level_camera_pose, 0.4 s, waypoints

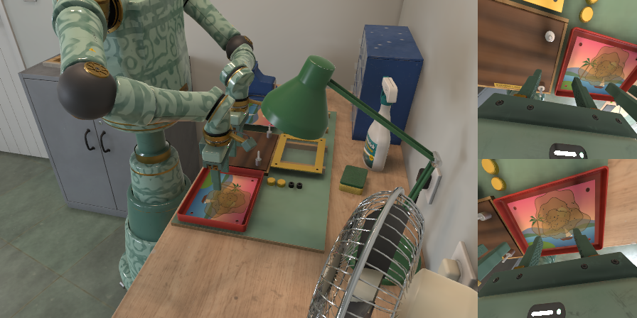R -53 558 753, 1 100 10, -26 10 -96, 60. L -16 559 898, -3 99 -10, -25 -10 -96, 60. Base. Camera 1534, -1 56 83, 100 1 0
R487639438501600510474510404060 L496640475497599490475490404060 B500500500

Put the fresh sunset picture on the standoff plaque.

R496640474502599513474513404060 L506640512496599487475486404060
